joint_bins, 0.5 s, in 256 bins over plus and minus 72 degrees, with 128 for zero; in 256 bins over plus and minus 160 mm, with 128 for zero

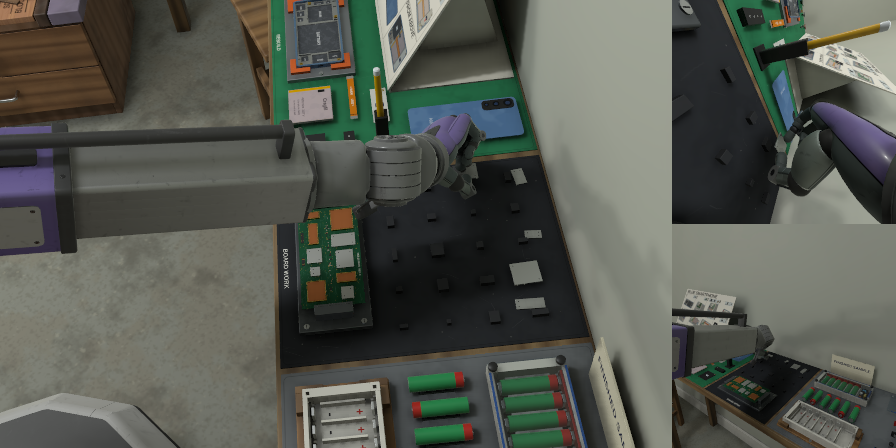R joints 3 73 221 52 -41 -122, 859 46 29, 60 -13 -79, 26 96 4, 3, tips 18 31 104, 18 63 105, 6 33 78, -8 29 70, -17 31 62. Torso joints 698. Base. Camera 553 -608 908, 10 58 -81, 95 -30 -10

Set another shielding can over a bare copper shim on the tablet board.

124 126 69 99 155 175 0 128 128 128 128 128 128 128 128 128 128 128 128 128 128 129 128 128 128 128
